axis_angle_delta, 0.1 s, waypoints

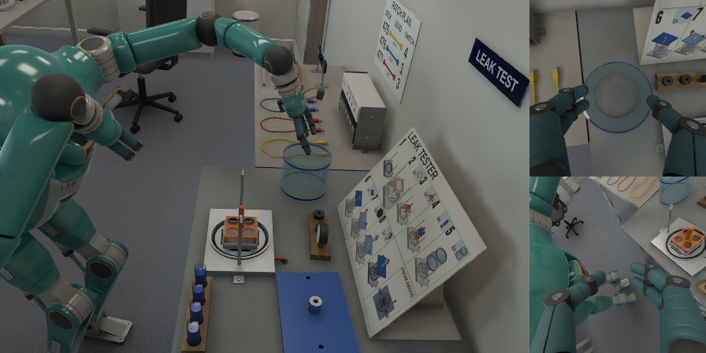R 362 -128 318, -8 71 -70, 88 -27 -38, 34, tips 0 -26 145, 12 25 147, -12 25 147. L 688 257 165, 41 4 -91, 11 -99 1, 81, tips 0 50 146, 12 -48 146, -12 -49 146. Base. Camera 797 -786 775, -17 80 -58, 97 25 6

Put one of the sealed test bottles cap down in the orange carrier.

right position: 3.1 0.4 -2.3; rotation: -0.45 0.36 -0.82 12.4; gripper: 3.3; thumb: 0.0 0.0 0.0; index: 0.0 -0.1 0.0; middle: 0.0 -0.1 0.0
left position: 0.0 0.0 0.0; gripper: 8.2; thumb: 0.0 0.0 0.0; index: 0.0 -0.1 0.0; middle: 0.0 0.0 0.0
base: 0.1 0.0 0.0
